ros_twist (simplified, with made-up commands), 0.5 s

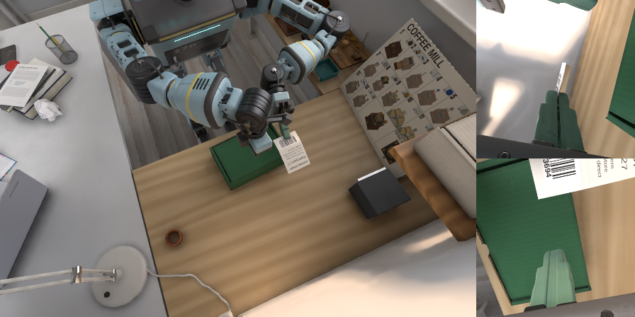R 644 -1 152, 0 1 -100, 100 5 0, 0. L 645 106 152, 96 -24 -13, -13 -1 -99, 0. Base. Camera 934 -140 816, -39 11 -91, 41 91 -6

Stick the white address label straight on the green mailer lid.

right_twist: {linear: {x: 0.000, y: 0.000, z: 0.000}, angular: {x: 0.00, y: 0.00, z: 0.00}}
right_gripper: {position: 0.000}
left_twist: {linear: {x: -0.128, y: -0.148, z: -0.036}, angular: {x: 0.00, y: 0.00, z: 0.04}}
left_gripper: {position: 0.000}
cmd_vel: {linear: {x: 0.000, y: 0.000}, angular: {z: 0.000}}
